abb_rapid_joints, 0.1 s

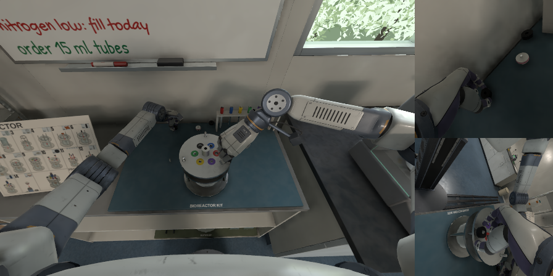R joints 81 47 -88 114 114 -62 -78, 418 -71 990, 20 18 -96, -65 76 1, 26, tips 15 18 124, 15 75 126, 6 43 74, -10 41 66, -21 39 60. L joints 49 18 -43 55 37 -52 8, 728 179 810, 0 0 -100, -97 25 0, 11, tips 16 -30 124, 16 -68 125, 6 -44 70, -10 -40 62, -21 -40 55. Torso joints 728. Base. Head 0 50. Camera 127 0 1435, 64 0 -77, 0 -100 0
T_ROB_R: MoveAbsJ [81.4,47.3,-87.9,113.6,114.2,-61.7,-77.8], vmax, fine, tool0;
T_ROB_R: g_MoveTo 25.9;
T_ROB_R: Set_thumb [15.0,18.3,124.4];
T_ROB_R: Set_index [15.0,75.3,125.6];
T_ROB_R: Set_middle [6.3,43.2,74.3];
T_ROB_R: Set_ring [-9.5,40.6,66.2];
T_ROB_R: Set_little [-21.0,38.9,59.6];
T_ROB_L: MoveAbsJ [49.0,18.4,-42.9,55.2,36.9,-52.2,7.9], vmax, fine, tool0;
T_ROB_L: g_MoveTo 11.0;
T_ROB_L: Set_thumb [15.8,-29.8,124.2];
T_ROB_L: Set_index [15.7,-68.1,125.4];
T_ROB_L: Set_middle [6.4,-43.6,69.8];
T_ROB_L: Set_ring [-9.7,-40.0,61.6];
T_ROB_L: Set_little [-20.7,-39.7,55.4];
Set_torso [727.6];
Set_base [0.0,0.0,0.0];
Set_head [0.0,50.1];

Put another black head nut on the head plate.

T_ROB_R: g_MoveTo 25.7;
T_ROB_R: Set_thumb [14.9,18.6,124.4];
T_ROB_R: Set_index [15.0,75.1,125.6];
T_ROB_R: Set_middle [6.3,43.5,73.8];
T_ROB_R: Set_ring [-9.5,40.7,65.9];
T_ROB_R: Set_little [-21.5,39.1,58.7];
T_ROB_L: g_MoveTo 0.0;
T_ROB_L: Set_thumb [17.2,-49.6,117.3];
T_ROB_L: Set_index [18.6,-45.6,118.4];
T_ROB_L: Set_middle [6.4,-43.6,66.8];
T_ROB_L: Set_ring [-9.7,-40.0,58.6];
T_ROB_L: Set_little [-20.4,-39.7,54.2];
Set_base [0.1,0.1,0.0];
